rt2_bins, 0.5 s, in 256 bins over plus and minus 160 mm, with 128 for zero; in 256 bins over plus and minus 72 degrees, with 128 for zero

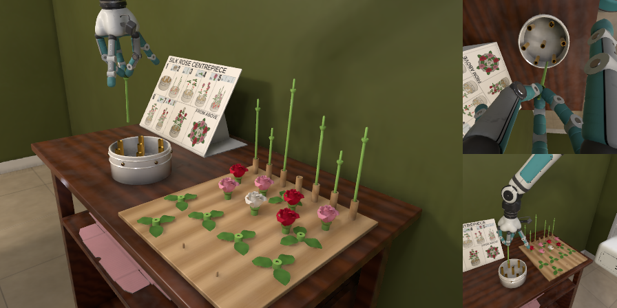R 529 368 282, 14 8 -99, -47 88 0, 1, tips 0 -7 146, 100 -33 140, 6 7 147, -6 7 147, -95 -31 143. Base. Camera 135 -471 418, 63 69 -37, 75 -66 3

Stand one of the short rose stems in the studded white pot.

0 113 152 96 128 128 125 255 128 128 128 128 128 128 128 128 128 128 128 128 128 128 128 128 128 128
